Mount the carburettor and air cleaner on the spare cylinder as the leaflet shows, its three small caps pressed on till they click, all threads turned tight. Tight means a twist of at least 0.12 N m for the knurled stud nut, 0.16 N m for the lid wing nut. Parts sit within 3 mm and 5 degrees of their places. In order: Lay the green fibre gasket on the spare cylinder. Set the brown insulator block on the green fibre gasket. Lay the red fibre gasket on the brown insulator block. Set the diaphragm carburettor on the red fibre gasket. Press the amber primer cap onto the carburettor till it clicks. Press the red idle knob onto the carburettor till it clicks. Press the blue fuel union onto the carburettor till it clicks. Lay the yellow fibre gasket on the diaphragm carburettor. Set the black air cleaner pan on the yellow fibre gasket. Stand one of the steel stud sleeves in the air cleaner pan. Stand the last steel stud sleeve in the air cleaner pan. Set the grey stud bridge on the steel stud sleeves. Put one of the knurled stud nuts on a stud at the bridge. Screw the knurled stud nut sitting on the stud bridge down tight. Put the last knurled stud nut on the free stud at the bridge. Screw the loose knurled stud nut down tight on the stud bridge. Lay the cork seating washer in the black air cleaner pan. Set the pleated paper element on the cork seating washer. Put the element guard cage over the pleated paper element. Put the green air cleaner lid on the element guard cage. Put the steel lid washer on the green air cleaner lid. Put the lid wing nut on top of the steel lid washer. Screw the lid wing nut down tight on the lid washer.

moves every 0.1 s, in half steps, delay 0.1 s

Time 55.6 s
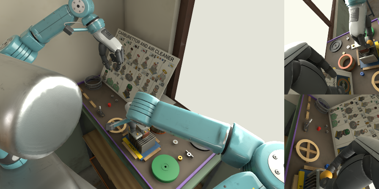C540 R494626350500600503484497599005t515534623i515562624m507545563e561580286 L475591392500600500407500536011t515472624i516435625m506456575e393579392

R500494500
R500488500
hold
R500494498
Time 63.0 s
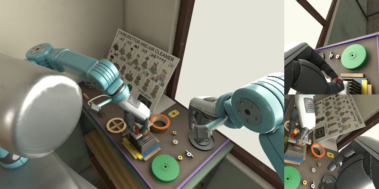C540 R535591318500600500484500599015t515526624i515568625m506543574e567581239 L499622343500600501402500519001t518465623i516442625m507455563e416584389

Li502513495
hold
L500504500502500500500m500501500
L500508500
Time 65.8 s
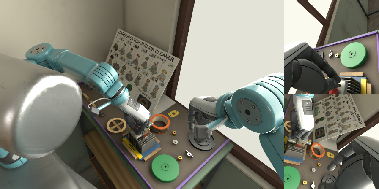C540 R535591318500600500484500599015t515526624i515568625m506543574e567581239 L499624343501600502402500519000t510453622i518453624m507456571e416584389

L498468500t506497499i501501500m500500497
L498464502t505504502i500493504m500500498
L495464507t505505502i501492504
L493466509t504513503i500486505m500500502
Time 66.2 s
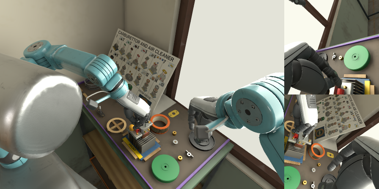C540 R535591318500600500484500599015t515526624i515568625m506543574e567581239 L498617344501600502402500519000t509449620i520458622m506455568e415581389

L495476507t502521503i499479505m500501505
L498488502t502523503i499478504m500500505
Lt502517502i499483502m500501504
Lt502507501i499493500m500500502
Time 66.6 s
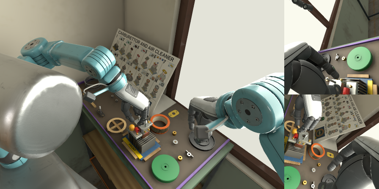C540 R535591318500600500485500599015t515526624i515568625m506543574e567581239 L498613345501600502402500519007t511469623i519438626m506456573e414579388

Li499497500
Lt502501501i499499500
Li498500500
hold
L497488507500502500500i498500499
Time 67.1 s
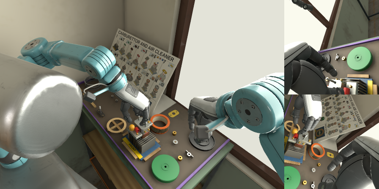C540 R535591318500600500485500599015t515526624i515568625m506543574e567581239 L498613345501600502402500519014t513474624i517433626m506456574e414579388

L491470520500506500500t501499500i499500499
L480458542498510500500t502499500i499500499
L468458568498510500500
L459462585498508500500
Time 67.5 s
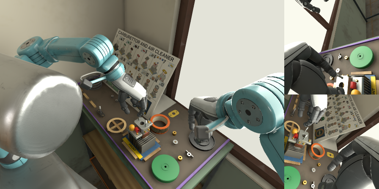C540 R535591317500600500484500599015t515526624i515568625m506543574e567581239 L495606351501600501403500524013t515473624i516434625m506456574e411578389

L456464592500508502500e445504511
L455466596500508502500e448498506
L455466596500508502500e460502504
L456468592500508500500e468504503
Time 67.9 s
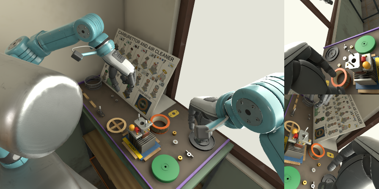C540 R535591318500600500485500599015t515526624i515568625m506543574e567581239 L485598371501600501404500529013t515473624i515434625m506456574e399580391

L459472587498508500500
L466476576500506502500
L473480559500506502500
L483488535
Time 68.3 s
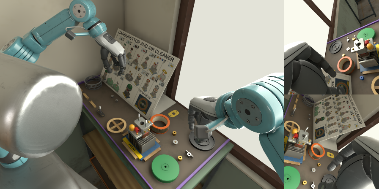C540 R535591318500600500485500599015t515526624i515568625m506543574e567581239 L476592389500600500406500535013t515473624i515434625m506456574e394580392

L494496515
hold
hold
L500500498
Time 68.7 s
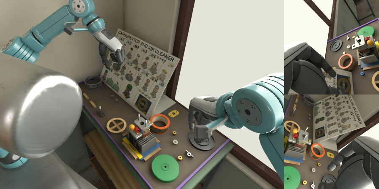C540 R535591318500600500485500599015t515526624i515568625m506543574e567581239 L475591392500600500407500536013t515473624i515434625m506456574e394580392

B495500500
B482500500
B467500500
B459500500
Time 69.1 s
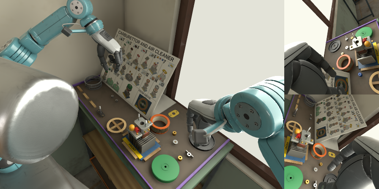C540 R533592314499600499484500599015t515526624i515568625m506543574e566581237 L472592388500600500407500536013t515473624i515434625m506456574e392580389

B462500500
B474500500
hold
hold
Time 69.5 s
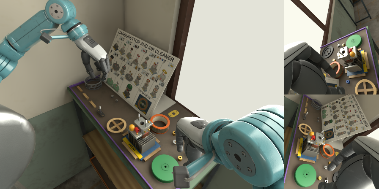C540 R524591300500600500485500599015t515526624i515568625m506543574e557581223 L464591375500600500407500536013t515473624i515434625m506456574e384580376

hold
hold
hold
hold
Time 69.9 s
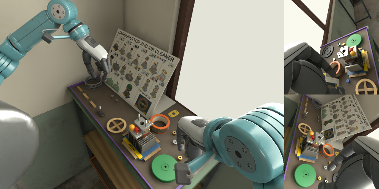C540 R525591302500600500485500599015t515526624i515568625m506543574e557581223 L465591376500600500407500536013t515473624i515434625m506456574e384580376

hold
L501492496494484487500
L506490489486468474500t500499500i500502500
L521510476481458467500t500497499i500503499
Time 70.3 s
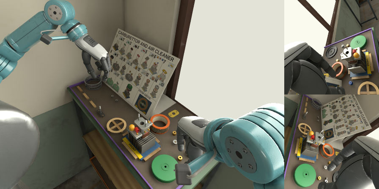C540 R525591302500600500484500599015t515526624i515568625m506543574e557581223 L465590375507600497404507528013t515473624i515434625m506456574e382581376

L538536462474454464500t501487496i502513496m500500498
L550554447472458466500t500500501i499500500m500501500
L555564439473462470500t501492498i501508498m500500499
L559570436473466472500t499506502i498494502m500500501
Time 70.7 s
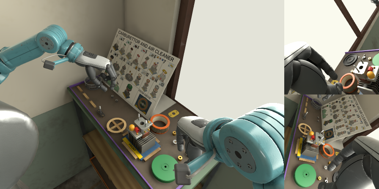C540 R525591302500600500484500599015t515526624i515568625m506543574e557581223 L475598366533593486406533493004t516467623i516440624m506457573e371590377

L559574436472468474500t500497499i500503499
L555572439466468475500t501489497i502510497m500500497
L550566444463468473500t500503501i500497501m500500501
L541554455468474477500i499493502
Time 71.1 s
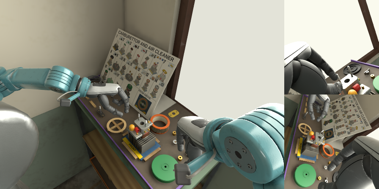C540 R525591302500600500485500599015t515526624i515568625m506543574e557581223 L488613352554581477419544462000t516461622i517446622m506456572e374602377

L531538469475480482500m500500502
L518520483486488490500
L505506495495496497500
L500500500
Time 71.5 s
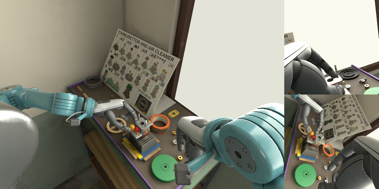C540 R525591302500600500484500599015t515526624i515568625m506543574e557581223 L494620346566570473429545446009t515470624i516437625m506456574e381619374

hold
L500502502
L500512502
L503522504
L503524504
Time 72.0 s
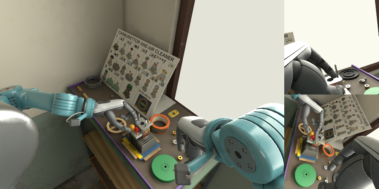C540 R525591302500600500484500599015t515526624i515568625m506543574e557581223 L494621346566570473429545446009t515470624i515436625m506456574e380620374

L502520502e495508497
L500514500e496504499
L498510500e496504499
L498506498e496504499
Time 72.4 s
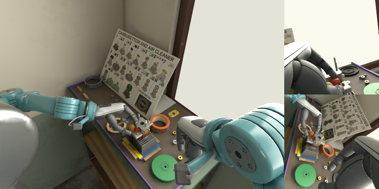C540 R525591302500600500485500599015t515526624i515568625m506543574e557581223 L494625347566570473429545446009t515470624i515436625m506456574e380622373

L495502495e496502499
L493502493e496502501
L493502493e496502501
L493502493
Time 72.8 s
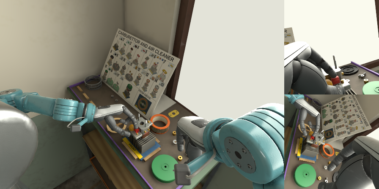C540 R525591301500600500485500599015t515526624i515568625m506543574e557581223 L493625346566570473429546446010t515470624i515435625m507456574e379622373

L493502493i500503500
hold
L500502498
L502496502
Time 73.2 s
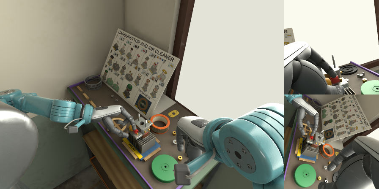C540 R525591302500600500484500599015t515526624i515568625m506543574e557581223 L492625345566570473429546446010t515470624i515435626m507456574e378623373

L505492503i500503499
L509490509
L514492512i499500500
Li500499500
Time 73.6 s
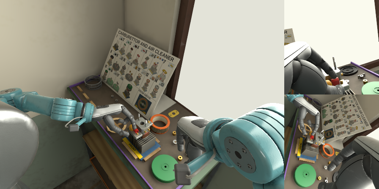C540 R525591302500600500485500599015t515526624i515568625m506543574e557581223 L493624346566570473429545446009t515471624i515438625m507457574e379621373

L504498501
L500498500i500499500
hold
hold
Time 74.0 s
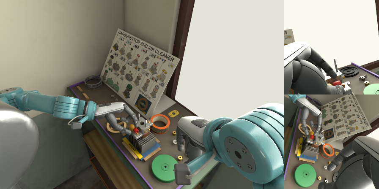C540 R525591302500600500484500599015t515526624i515568625m506543574e557581223 L494623347566570473429545446009t515471624i515437625m507457574e380621374

hold
L500506500
L502510500
L502512500
L502510498
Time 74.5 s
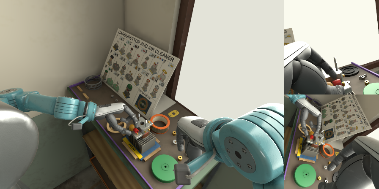C540 R525591302500600500484500599015t515526624i515568625m506543574e557581223 L494625347566570473429545446009t515471624i515436625m507457574e380622373

L497506496
L495502495
L493500495
L491500495
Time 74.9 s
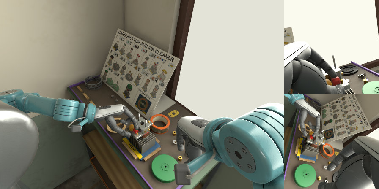C540 R525591302500600500484500599015t515526624i515568625m506543574e557581223 L494626346566570473429545446009t515471624i515436625m507456574e380623373

L491500495
L493502493
L495502493
L493502495
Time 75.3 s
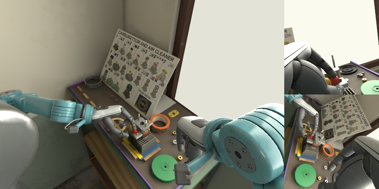C540 R525591302500600500484500599015t515526624i515568625m506543574e557581223 L492625345566570473429546446010t515471624i515435625m507456574e378623373

L493502495i500502500
L493504495
hold
L500502498
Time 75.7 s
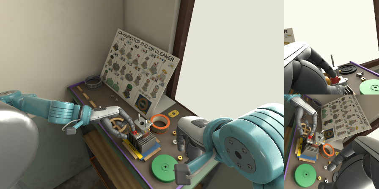C540 R525591302500600500485500599015t515526624i515568625m506543574e557581223 L491625344566570473429546446010t515470624i515434626m507456574e377624373

L500498500i500504499
L502492502
L507492507i500504499
L514494510i500501499
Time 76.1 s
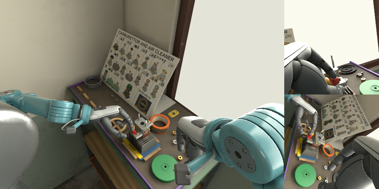C540 R525591302500600500485500599015t515526624i515568625m506543574e557581223 L491624344566570473429545446009t515471624i515437625m507457574e378623373

L516496512i500499500
L516496514
L509498509e505490503
hold
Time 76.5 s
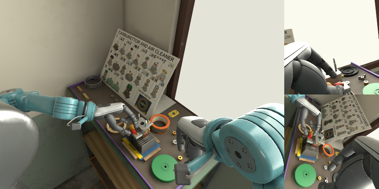C540 R525591302500600500485500599015t515526624i515568625m506543574e557581223 L494624346566570473429545446009t515471624i515437625m507456574e380622373

hold
hold
L502508500
L502516500
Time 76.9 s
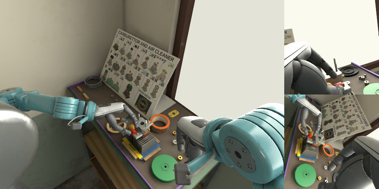C540 R525591302500600500484500599015t515526624i515568625m506543574e557581223 L494624347566570473429545446009t515471624i515437625m507456574e380621374

L502516500
L500512502
hold
L500502500
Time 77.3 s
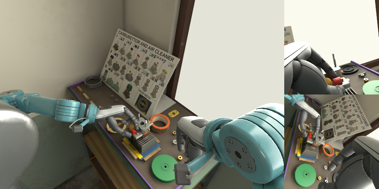C540 R525591302500600500484500599015t515526624i515568625m506543574e557581223 L495627347566570473429545446009t515471624i515437625m507456574e380623373

Lt500498500i500502500
Lt499495500i500504500
hold
Lt500496500i501504500
Lt500499500i500501500
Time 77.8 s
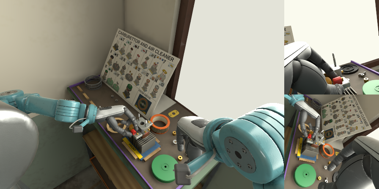C540 R525591302500600500485500599015t515526624i515568625m506543574e557581223 L495627346566570473429545446004t515467624i515440625m507457574e380623373

Lt501495498i501505498m500500499
Lt501491497i501509497m500500497
Lt502489496i502511496
Lt501489497m500500497
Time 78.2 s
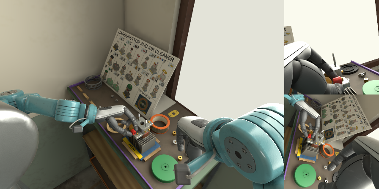C540 R525591302500600500485500599015t515526624i515568625m506543574e557581223 L495627346566570473429545446003t515466624i516441625m507456573e380623373

Lm500500497
Lm500500497
Lm500500497
hold
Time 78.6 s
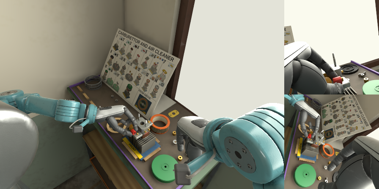C540 R525591302500600500484500599015t515526624i515568625m506543574e557581223 L495627347566570473429545446002t515466624i516441625m507456569e380623373

L500496500m500500497
L500474500
L500450500
L500434500t502490497m500500497
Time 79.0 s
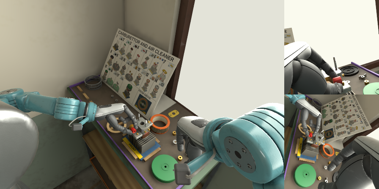C540 R525591302500600500484500599015t515526624i515568625m506543574e557581223 L495623347566570473429545446002t515466624i516441625m507456566e380622373

L500430500504500499500
L499442506523504502500e510440515
L499466516546508509500m500499499
L495498543563512512500
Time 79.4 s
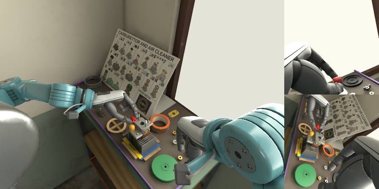C540 R525591302500600500484500599015t515526624i515568625m506543574e557581223 L494610348564574480427550453002t516466624i516441625m507456563e383612376

L491526570569514515500
L488546589563512516500
L489556595555512518500
L490564591558512521500e478480499
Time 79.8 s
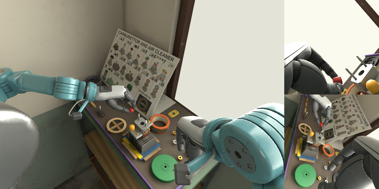C540 R525591302500600500484500599015t515526624i515568625m506543574e557581223 L492617365554583513418556486003t516466624i516441625m507455563e378603377

L489568585565514524500e490480500
L491578572569516529500e504488501
L493586560570514535500e520496501
L499588543569512538500e533504501
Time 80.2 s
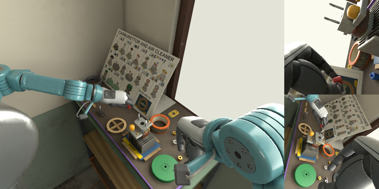C540 R525591302500600500485500599015t515526624i515568625m506543574e557581223 L489633383541578547409536519003t516466624i516441625m507455563e376599377

L498584525562510535500e538514500
L500568510545508527500
L501546504527504518500
L500522498514502510500
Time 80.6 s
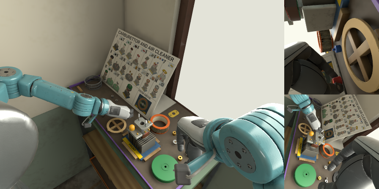C540 R525591302500600500485500599015t515526624i515568625m506543574e557581223 L489648389529562573406504534003t516466624i516441625m507455563e383602377

L500508498505500503500
hold
hold
L500506500498500498500
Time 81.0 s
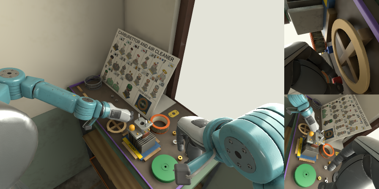C540 R525591302500600500484500599015t515526624i515568625m506543574e557581223 L489650389527559576406500534003t516466624i516441625m507455563e385603377

L500510500496500499500
L498508502
hold
hold
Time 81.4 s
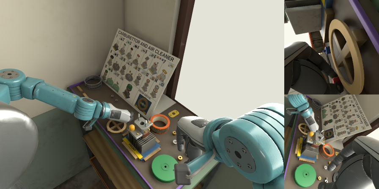C540 R525591302500600500484500599015t515526624i515568625m506543574e557581223 L488652390528561574406501534003t516466624i516441625m507455563e384604377

hold
Lt501495499i501505499
Lt501500500i500501500
Lt500501500i500499500
Lt500502500i500499500
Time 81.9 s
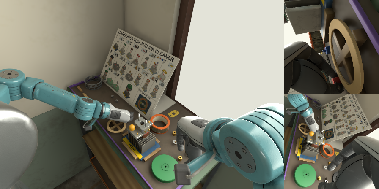C540 R525591302500600500484500599015t515526624i515568625m506543574e557581223 L488652390528561574406501534004t516466624i516441625m507455563e384604377

Lt500502500i500498500
Lt500503500i500497500
hold
Lt500502500i499498500m500502503
Li499498500m500502507
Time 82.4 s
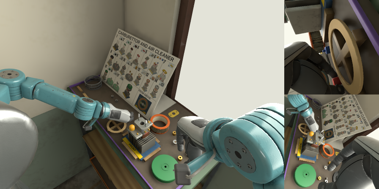C540 R525591302500600500485500599015t515526624i515568625m506543574e557581223 L488652390528561574406501534009t515470624i516437625m507455563e384604377

Lt500501500m500501509
R506500509 L502492502492500503500
R519500527 L503478508477500510500i500499500m499499504
R527500540 L504470514466502514500m499500502
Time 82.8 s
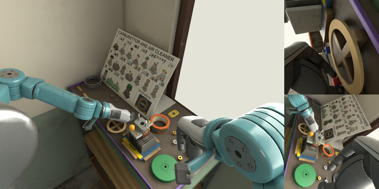C540 R526591302500600500485500599015t515526624i515568625m506543574e557581224 L488651390527563573406501534010t515471624i515435625m507457571e384603377

R527500544 L504472514460502516500m500500502
R527502544 L504474515458500517500e526446496
R527502540 L507474517454498517500e528486498
R524500537 L509474519449500520500e536518498
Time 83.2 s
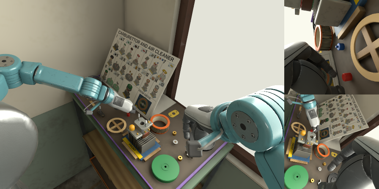C540 R531591311500600500484500599015t515526624i515568625m506543574e558580231 L489646392519583553406499535011t515471624i516434625m507457574e388589377

R519500529 L508476515445502521500e554522496
R511500517 L508476515445502521500
L508478515446502519500
L506484509463502512500
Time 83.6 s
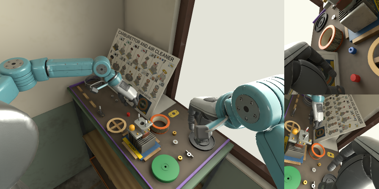C540 R535591318500600500484500599015t515526624i515568625m506543574e558580235 L490641395506598517406499535011t515471624i516434625m507457574e399592376

L501494504485500506500
hold
hold
hold
